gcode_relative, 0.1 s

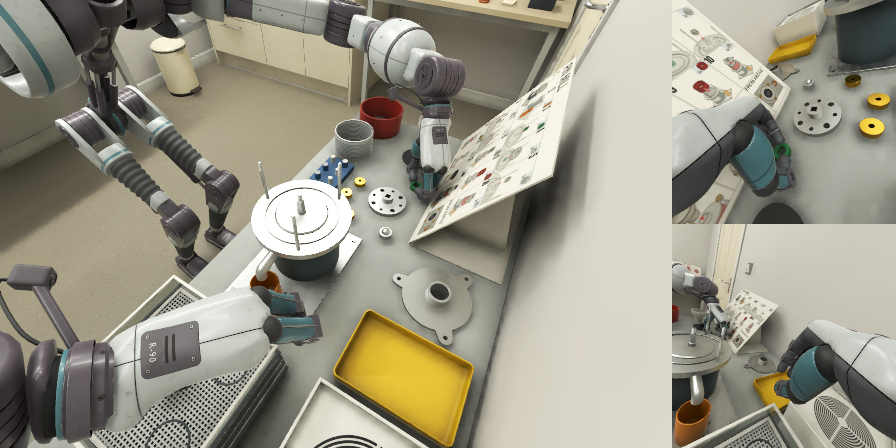R 856 -357 180, 15 46 -87, 69 58 43, 15, tips 21 40 153, 30 75 154, 6 75 154. L 875 140 0, -8 -7 -99, -64 77 0, 12, tips 25 -34 133, 27 -78 135, 9 -54 81. Base. Camera 978 -442 540, -31 55 -77, 86 50 1

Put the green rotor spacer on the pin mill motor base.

T2 G91 G1 X-0.9 Y-2.0 Z8.6 A0.0 B0.0 C0.0 S8.0
